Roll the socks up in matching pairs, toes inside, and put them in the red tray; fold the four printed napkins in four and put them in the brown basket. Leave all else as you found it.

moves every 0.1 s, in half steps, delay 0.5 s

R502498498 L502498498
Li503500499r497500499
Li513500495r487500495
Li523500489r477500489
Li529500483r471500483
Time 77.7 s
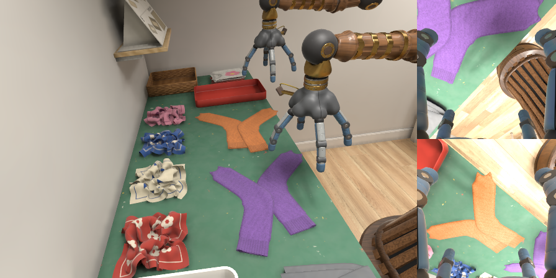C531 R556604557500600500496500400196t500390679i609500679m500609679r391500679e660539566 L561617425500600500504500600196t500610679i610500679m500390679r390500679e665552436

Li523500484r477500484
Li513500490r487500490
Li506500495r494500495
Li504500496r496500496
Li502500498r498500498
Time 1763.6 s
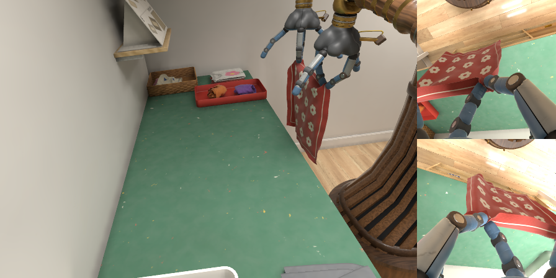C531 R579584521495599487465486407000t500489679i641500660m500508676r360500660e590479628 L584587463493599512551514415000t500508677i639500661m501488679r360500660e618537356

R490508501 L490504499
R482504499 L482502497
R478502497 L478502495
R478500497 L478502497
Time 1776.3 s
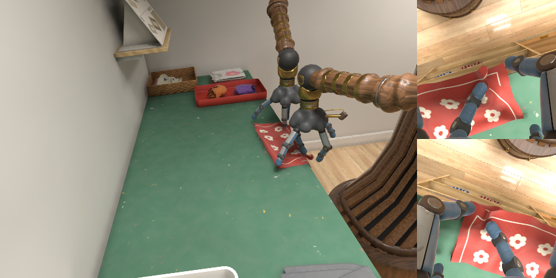C531 R568653523502600505465505406038t500454678i641500660m500512679r360500660e580524605 L574652463503600496552495415047t500554679i639500661m500488679r360500660e618559376

R502482500 L496482496
R502478500 L494480494
R500478502 L494482494
R494476504e494480500 L489490487
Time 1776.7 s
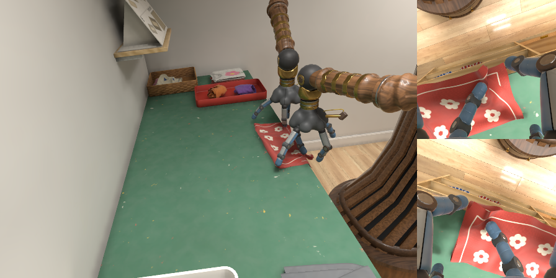C531 R568653523502600505465505406047t500445679i641500660m500512679r360500660e580524605 L574652463503600496552495415047t500554679i639500661m500488679r360500660e618559376

R491476509 L487502479
R491474509 L486506475
R491474511 L488508477
R489476517 L493512484
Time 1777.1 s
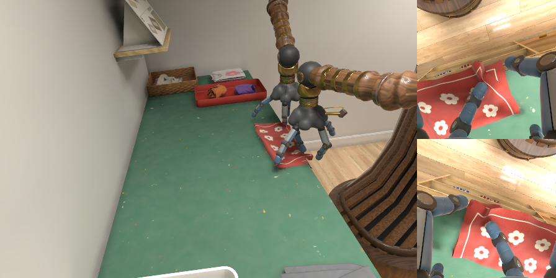C531 R568649523502600504465505406047t500445679i641500660m500512679r360500660e580521606 L573649462503600496552495415047t500554679i639500661m500488679r360500660e617558374

R489476521 L500518496
R487476521 L502520502
R489478519 L502518500
R495486512 L504510494
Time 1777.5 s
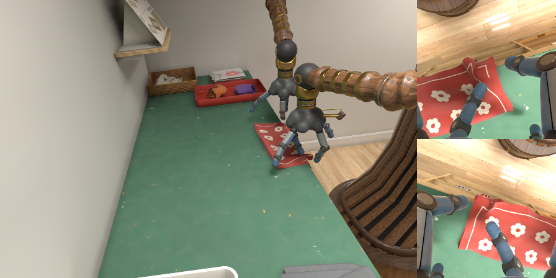C531 R566643525502600504465505406047t500445679i641500660m500512679r360500660e579516608 L569650458503600496552495415047t500554679i639500661m500488679r360500660e618557372

L505502490
L507500488
L507500486e499494492
L505500486
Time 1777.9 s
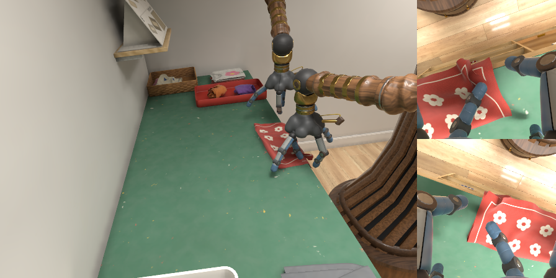C531 R563638529502600504465505406047t500445679i641500660m500512679r360500660e581512612 L569654457503600496552495415047t500555679i639500661m500488679r360500660e619558373

L505500486
L505500486
L505500486
hold
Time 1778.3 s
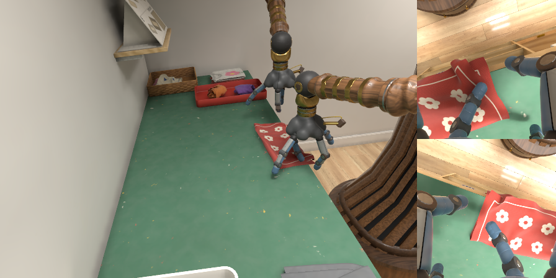C531 R563638530502600504465505406047t500445679i641500660m500512679r360500660e581512613 L570654455503600496552495414047t500555679i639500661m500488679r360500660e620557371

L502500496
hold
hold
hold
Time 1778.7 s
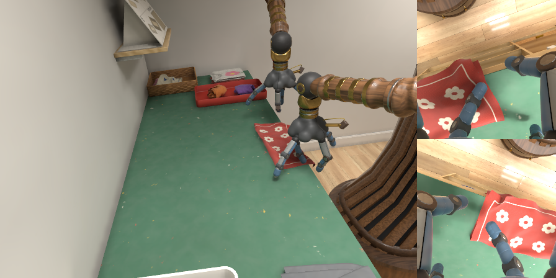C531 R563638530502600504465505406047t500445679i641500660m500512679r360500660e581512613 L571654452503600496552495415047t500555679i639500661m500488679r360500660e622557369

hold
L498500500
L492500499
L490500499
L488500499
L488500499
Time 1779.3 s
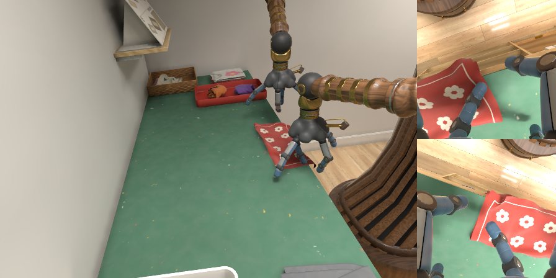C531 R563638530502600505465505406047t500445679i641500660m500512679r360500660e581512612 L571654451503600496552495415047t500555679i639500661m500488679r360500660e622557369

L490500499
L492500499
L492500499
L494500498
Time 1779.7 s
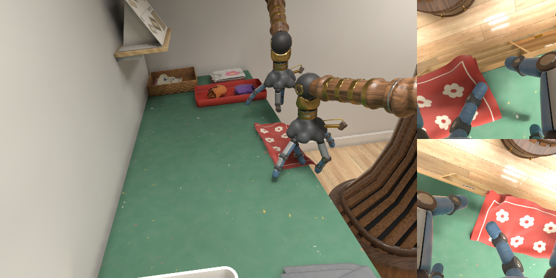C531 R563638530502600505465505406047t500445679i641500660m500512679r360500660e581512612 L568655451503600496552495415046t500555679i639500661m501489678r360500660e621556369

hold
hold
hold
hold
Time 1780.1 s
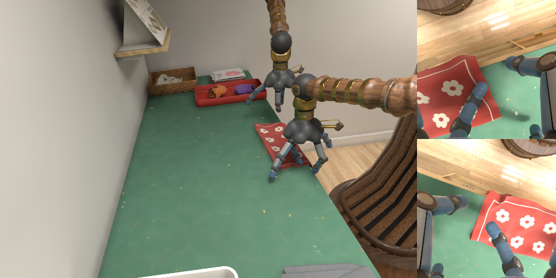C531 R563638530502600505465505406047t500445679i641500660m500512679r360500660e581512612 L566655451503600496552495415046t500555679i639500661m501489678r360500660e620556370

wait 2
L504482500
L504466500
L504460500m500499500
L504462500
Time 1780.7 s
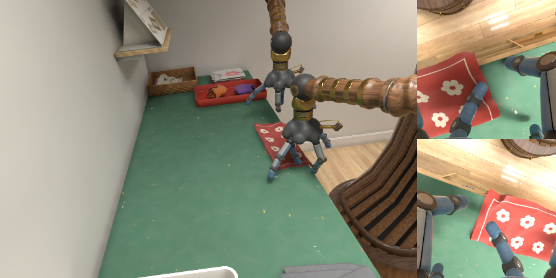C531 R563638530502600505465505406047t500445679i641500660m500512679r360500660e581512613 L565655450503600496552495415046t500555679i639500661m501490678r360500660e620556370

L502476500
hold
hold
hold
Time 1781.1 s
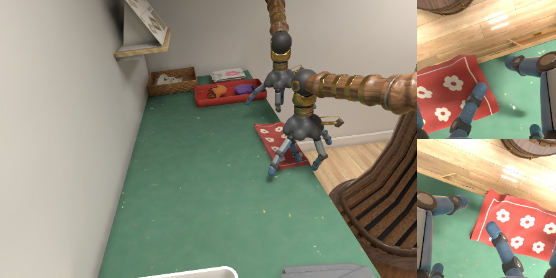C531 R563638530502600505465505406047t500445679i641500660m500512679r360500660e581512613 L566649451503600496552495415047t500555679i639500661m500488679r360500660e619554368

hold
hold
Lt500487500m500493501
Lt500491504
Lt500491504m500493501
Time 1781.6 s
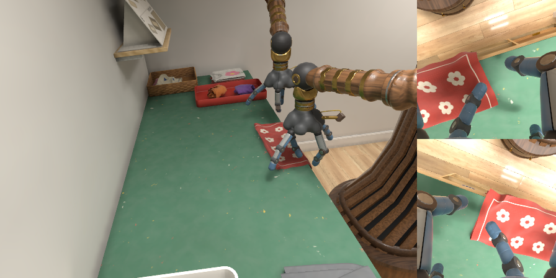C531 R563638530502600505465505406047t500445679i641500660m500512679r360500660e581512613 L566646450503600496552495415047t500555679i639500661m500488679r360500660e619553368

Lt500490503m500493500
Lt500490502m500493500
Lt500490502m500493500
Lt500490501m500493500
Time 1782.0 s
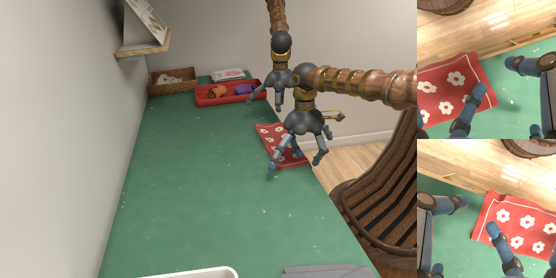C531 R563638530502600505465505406047t500445679i641500660m500512679r360500660e581512613 L566646450503600496552495415044t500548679i639500661m500485679r360500660e619553368

Lt500486499m500493500
Lt500483496m500493499
Lt500482494m500493499
Lt500488496m500493499
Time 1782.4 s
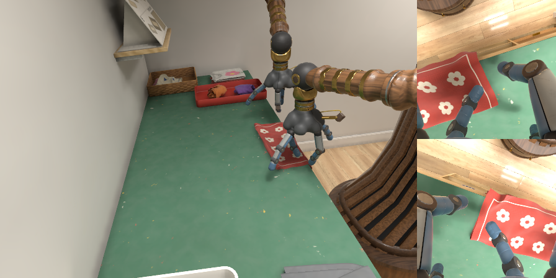C531 R563638530502600505465505406047t500445679i641500660m500512679r360500660e581512613 L566646450503600496552495415040t500536684i639500661m500477679r360500660e619553368

Lm500491500
Rt500513500m500507501 Lm500490501
Rt500509504 Lm500492501
Rt500509504m500507501
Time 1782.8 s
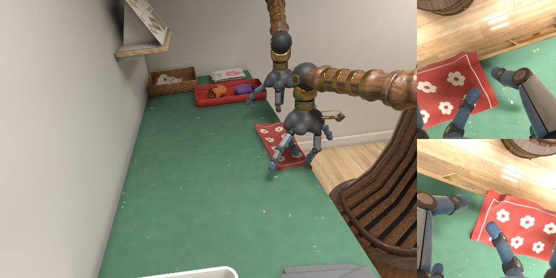C531 R563638530502600505465505406047t500445679i641500660m500512679r360500660e581512613 L566646450503600496552495415031t500519682i639500661m500469679r360500660e619553368

Rt500510503m500507500
Rt500515499m500507500
Rt500518497m500507500
Rt500517496m500507500
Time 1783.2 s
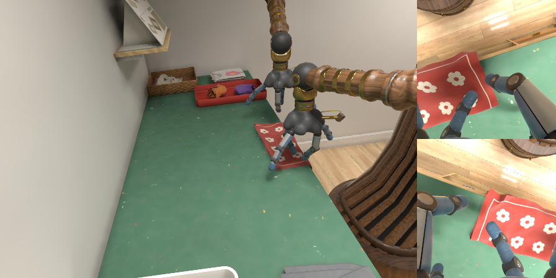C531 R563638530502600505465505406043t500452679i641500660m500515679r360500660e581512613 L566646450503600496552495415032t500510679i639500661m500459679r360500660e619553368

Rm500507500
Rt500505499m500507500
Rm500508500
Rm500508500
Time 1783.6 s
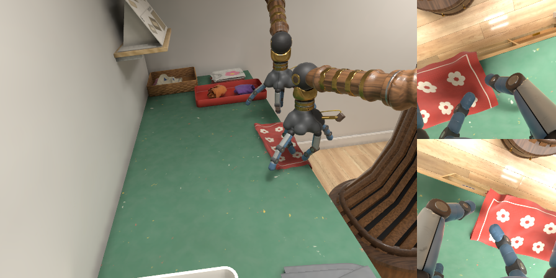C531 R563638530502600505465505406037t500466682i641500660m500523679r360500660e581512613 L566646450503600496552495415035t500510679i639500661m500456679r360500660e619553368

hold
Rm500503500
R500498500500502500500 L504498502500498502500
R488494497500510500500e496498492 L513496511504488508500e514508495
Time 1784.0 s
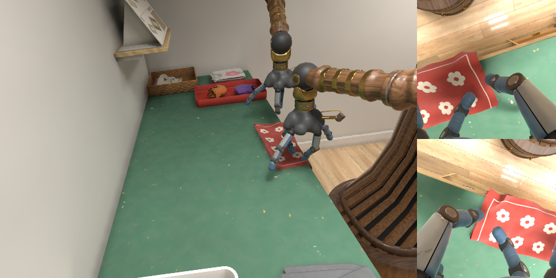C531 R563638530502600505465505406031t500480679i641500660m500531679r360500660e581512613 L566646450503600496552495415035t500510679i639500661m500456679r360500660e619553368

R476492494498518502500e496500492 L523492523509476511500
R471490490498522502500 L528490528511472513500
R471490490498522500500 L528490530511472515500
R469490492498522502500 L528492530511472515500
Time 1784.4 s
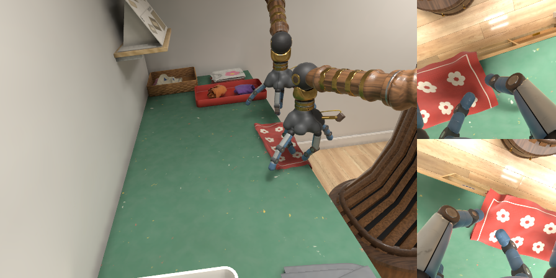C531 R563638530502600505465505407038t500480679i641500660m500537679r360500660e581512613 L566646451503600496552495415035t500510679i639500661m500456679r360500660e619553368

R469492492498522502500 L528492530511472513500
R467490492498522502500 L526492530511472513500
R469490490498520502500 L528492530511472513500
R469490490498520502500 L528492530513470513500
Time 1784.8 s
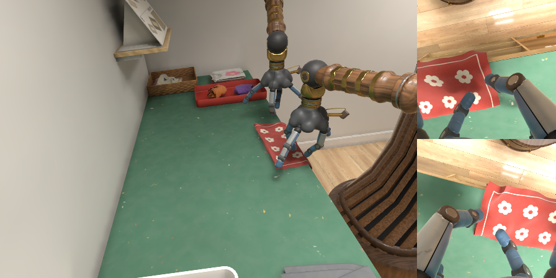C531 R557636528502600503452504412038t500480679i641500660m500537679r360500660e580512612 L570645456494600502566505425035t500510679i639500661m500456679r360500660e628559366

R471492492498522502500e495506488 L528492528513470515500
R471490492498522502500e495502490 L528492528511472515500
R471490488498522502500e493504486 L528494530509474515500
R473496478500526500500e490512477 L520506533507474518500
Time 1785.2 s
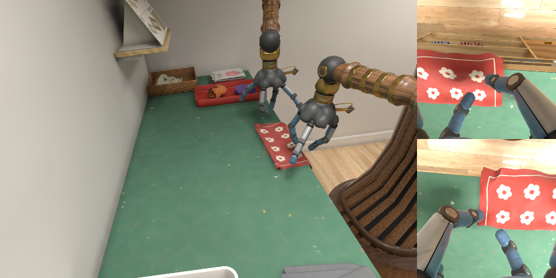C531 R550634526501600502438502422038t500480679i641500660m500537679r360500660e580513611 L575643463483598508580519442035t500510679i639500661m500456679r360500660e640568367

R476502467500530498500e486518463 L512516533505476520500
R478504461502530496500 L510522533503478522500
R479504459502530496500 L510522533502478524500
R479502459502532498500 L512522533502478524500
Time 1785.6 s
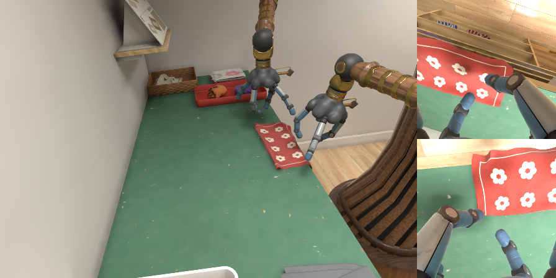C531 R543632524501600500426501433038t500480679i641500660m500537679r360500660e579514609 L581641469470595511587532464035t500510679i639500661m500456679r360500660e652576370

R478502463502532498500 L512522535502480524500
R478502463502530496500 L510522535502480524500
R480504461502530496500e487514451 L510522533502478524500e503524546
R479504461502530498500e487512449 L510524533504478524500e485518545
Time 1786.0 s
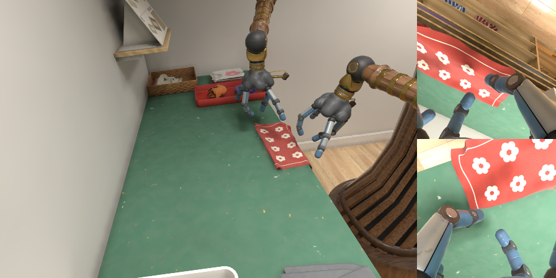C531 R537633517503600501413503451038t500480679i641500660m500537679r360500660e576518600 L583645476454589508587546481035t500510679i639500661m500455679r360500660e659583377

R481504461502528498500e491514452 L510524531503480522500e479516543
R501512460500518502500e496516464 L507520520501488514500e480508529
R525520458498506506500e498514476 L504516506e481500509
R538524460499500510500 L502516500e488498501
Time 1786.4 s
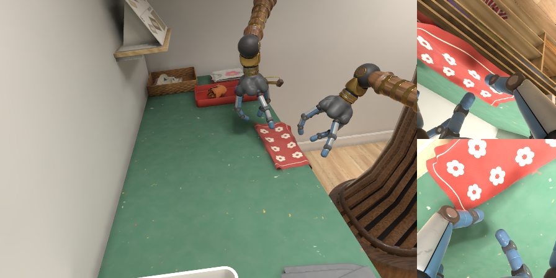C531 R532634509507600501404507474038t500480679i641500660m500537679r360500660e573522590 L584649483439579500579561496035t500510679i639500661m500455679r360500660e663589387

R540524459499498510500 L502518500
R540524459499498508500 L502516500
R538524462499500508500 L502516500
R536524460499500508500 L502518500
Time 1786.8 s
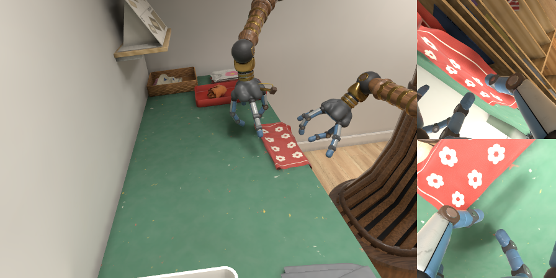C531 R530637500508600501401508491038t500480679i641500660m500537679r360500660e571525582 L585654489429570493570571506035t500510679i639500661m500455679r360500660e658591393

R534522462498500506500 L502516500
R523512477498500504500 L502508500
L502502500
hold
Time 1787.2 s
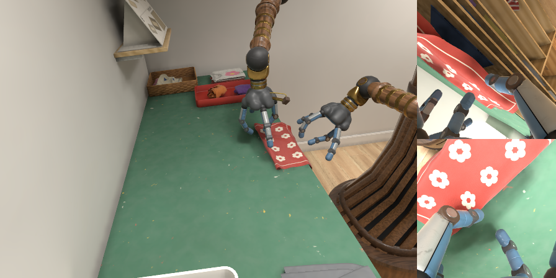C531 R538642491501600500400501491038t500480679i641500660m500537679r360500660e572528578 L585658489429570493570571506035t500510679i639500661m500455679r360500660e658591394

hold
hold
hold
R502510500e499504488
